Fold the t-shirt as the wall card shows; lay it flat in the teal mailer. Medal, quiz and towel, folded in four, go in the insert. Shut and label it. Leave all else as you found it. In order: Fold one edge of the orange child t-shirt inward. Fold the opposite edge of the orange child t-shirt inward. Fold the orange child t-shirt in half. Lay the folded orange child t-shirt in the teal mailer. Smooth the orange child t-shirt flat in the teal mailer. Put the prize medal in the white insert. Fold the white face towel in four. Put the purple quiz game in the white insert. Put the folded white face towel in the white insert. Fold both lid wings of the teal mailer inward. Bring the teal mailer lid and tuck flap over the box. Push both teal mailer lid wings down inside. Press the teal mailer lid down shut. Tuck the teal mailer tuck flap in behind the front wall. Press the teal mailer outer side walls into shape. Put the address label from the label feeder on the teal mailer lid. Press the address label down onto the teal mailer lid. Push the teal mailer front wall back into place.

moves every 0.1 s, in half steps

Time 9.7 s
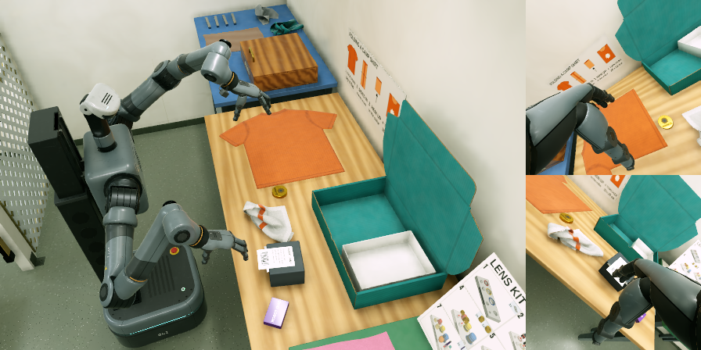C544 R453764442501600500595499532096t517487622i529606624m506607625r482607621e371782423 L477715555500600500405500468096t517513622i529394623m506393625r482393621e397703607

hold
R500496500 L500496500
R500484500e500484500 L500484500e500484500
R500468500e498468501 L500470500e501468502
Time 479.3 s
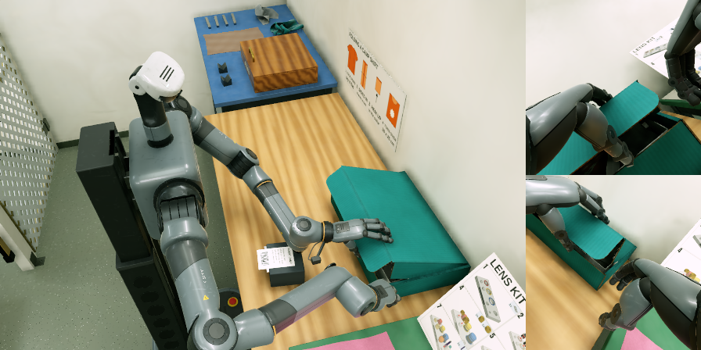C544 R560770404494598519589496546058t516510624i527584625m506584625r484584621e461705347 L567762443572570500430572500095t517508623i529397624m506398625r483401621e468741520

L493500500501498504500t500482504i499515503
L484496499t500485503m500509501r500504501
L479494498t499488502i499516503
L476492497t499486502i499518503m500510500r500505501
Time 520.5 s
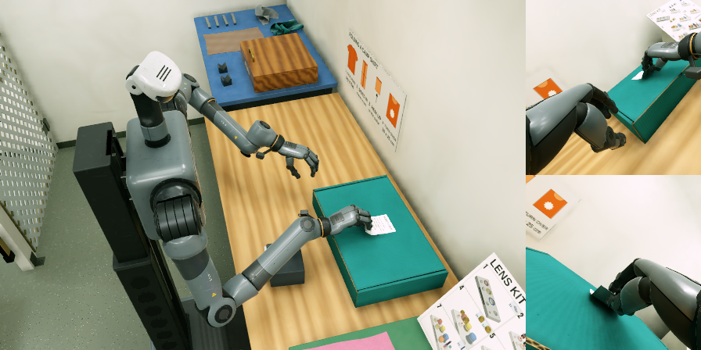C544 R566770474575564516562423514000t517542623i524554624m506555624r487552620e451759396 L522764527532593482407534515040t517481624i526425624m506425624r485425621e413709592

R500512500
R500510500498500504500
R500510500
R502510499500500503500
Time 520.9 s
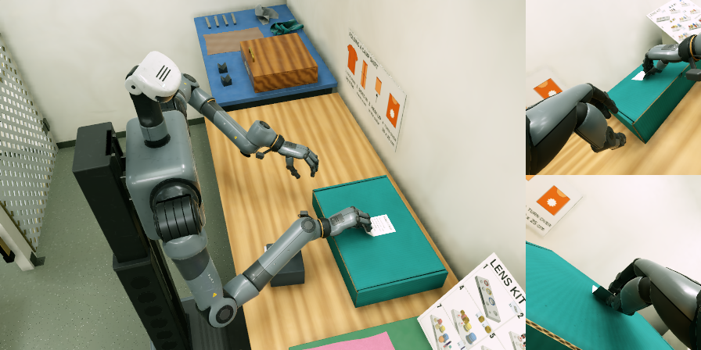C544 R566772473573566516564425515000t517542623i524554624m506554624r487554621e452758395 L522763527532593482407534515040t517481624i526425624m506425624r485425621e413709592

R500500500500500500500
R503498500
hold
Rt502509497m500496499r500497499
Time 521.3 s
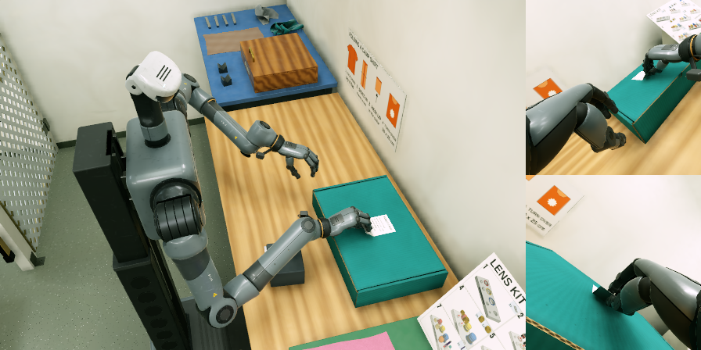C544 R565772473573566515564425515000t517541623i524554624m506554624r487554621e452758395 L522763527532593482407534515040t517481624i526425624m506425624r485425621e413709592

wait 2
R502498499t501507497i500495498m500497498
R499496498t500503499i500498499m500499499r500499500
R496494498501500502500t499500500i500501500m500501500r500501500
R492494499t500499500
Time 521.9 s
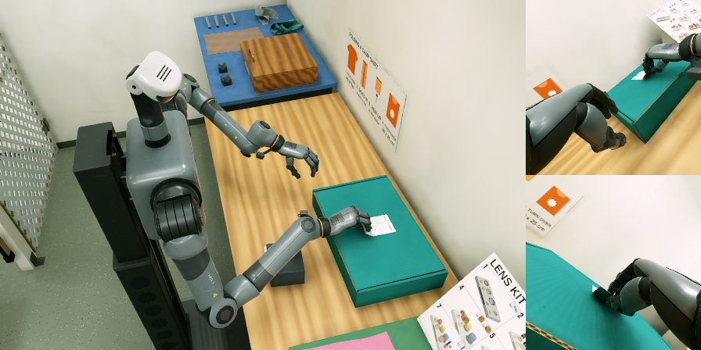C544 R565771473573566516565425515000t517541623i524555624m506555624r487553621e452758395 L522764527532593482407534515040t517481624i526425624m506425624r485425621e413709592

R486494498502500503500t500499500i500501500m500502500r500503500
R482494496501500504500t500498500i500502500m500502500r500503500
R479494495499500506500t500495500i500505500m500505500r499506500
R480494497499500506500t500487500i501510500m500510500r499511500
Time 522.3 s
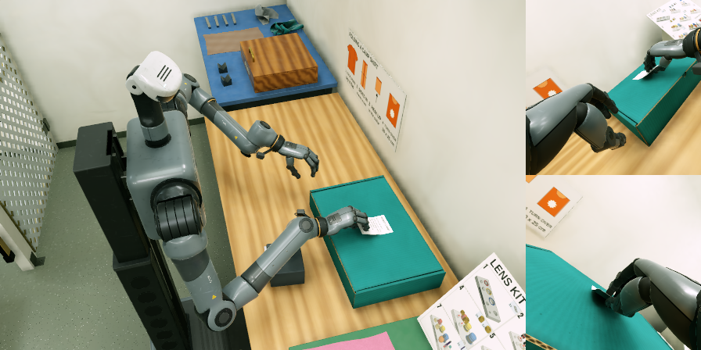C544 R562770473571568516567427515003t517538623i524557624m506558624r487557621e451758392 L522764527532593482407534515040t517481624i526425624m506425624r485425621e413709592

R482494496501500504500t500486499r499509500
R482494496499500506500t500488499
R483494497t500492499
R486496498500500503500t500495500
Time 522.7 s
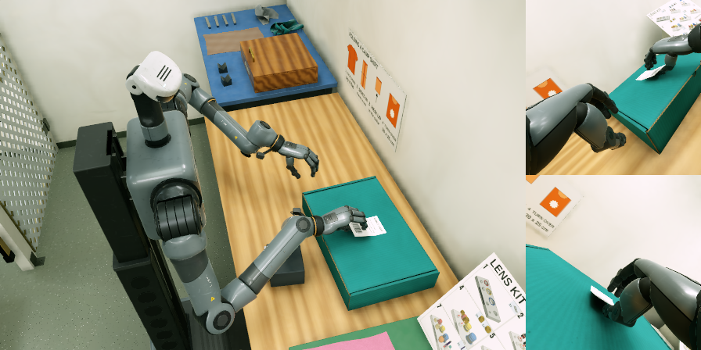C544 R559769472569571515569430515025t517524622i525566624m506566624r486566621e451757390 L522764527532593482407534515040t517481624i526425624m506425624r485425621e413709592

R490496497500500503500
R493498497t500499501
Rt500503501
Rt500505501
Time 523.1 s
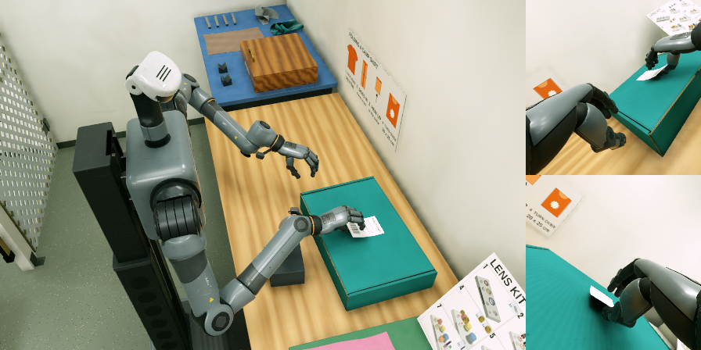C544 R557769471568572515570430515027t517522623i525566624m506566624r486566621e450757389 L522763527532593482407534515040t517481624i526425624m506425624r485425621e413709592

Rt500505500
Rt500503500
hold
hold
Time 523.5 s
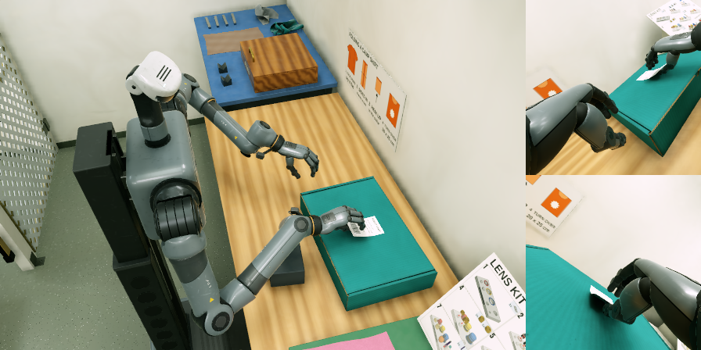C544 R557769471568572515570430515023t517527623i525566624m506566624r486566621e450757389 L522764527532593482407534515040t517481624i526425624m506425624r485425621e413709592

L513496494500506500500t500497499r500502500
L528494488502512499500t500492499i500503500m500501500r500505500
L547490476502518499500t500496500i500504500m500504500
L565488467500524497500t500497500i500504500r500505500
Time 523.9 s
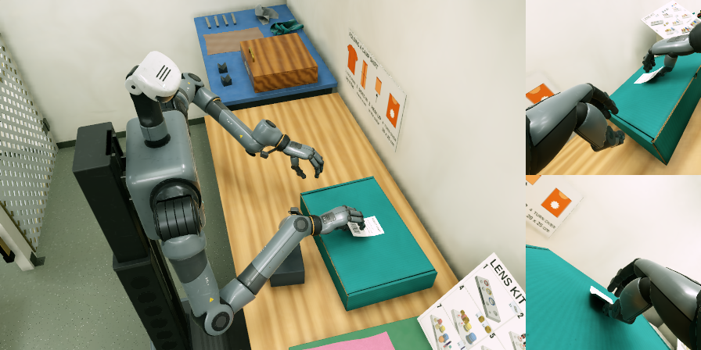C544 R557769472568572515570430515022t517527623i525566624m506566624r486566621e450757389 L528762524530593480409535522032t517476623i526428624m506427624r485429621e420709592

L578488457502528496500t500498500i500504500m500504500r500505500
R500500500 L582490449502530496500t500497500i500504500m500504500r500505500
L581492445502530496500i500504500m500504500r500505500
L576496441502528496500t500495500i499506500m500506500r500505500
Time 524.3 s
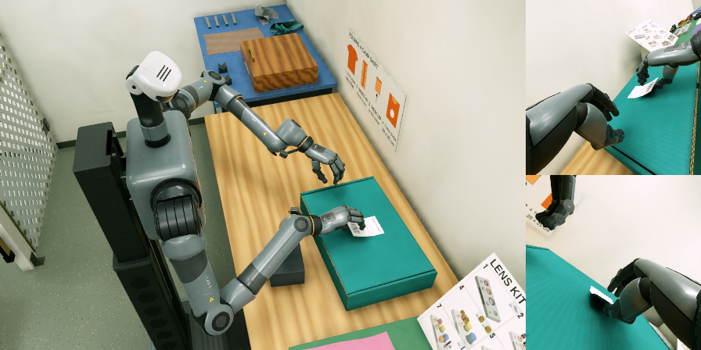C544 R557769472568572515570430515022t517527623i525566624m506566624r486566621e450757389 L543760515528593475416536540026t517474623i525432624m506432624r486434621e442706588

L574500435502526496500t500494500i500504500r500505500
L573506431502526496500t500497500i500504500m500504500r500505500
L572512425503524498500t500497500i500504500m500504500r500505500
L568516423502522499500t499497500i500504500m500504500r500505500
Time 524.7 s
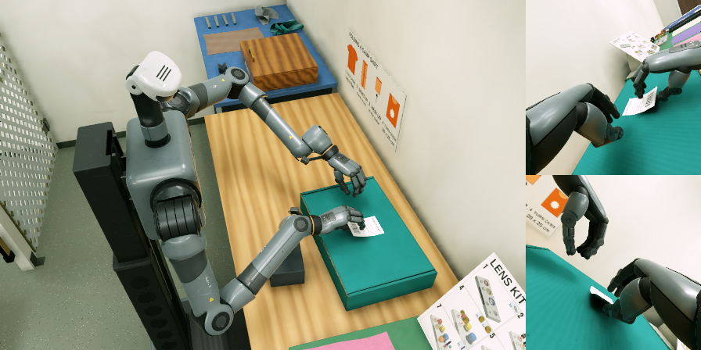C544 R557769472568572515570430515022t517527623i525566624m506566624r486566621e450757389 L561762498524593471428537559015t517469623i525438624m506438624r486441621e465697576

L563518423500518497500i500504500m500504500r500505500
L557522428500512497500t500497500i500504500m500504500r500505500
L542532438502506499500t500496500i500504500m500504500r500504500
L530536449i500505500m500504500r500503500
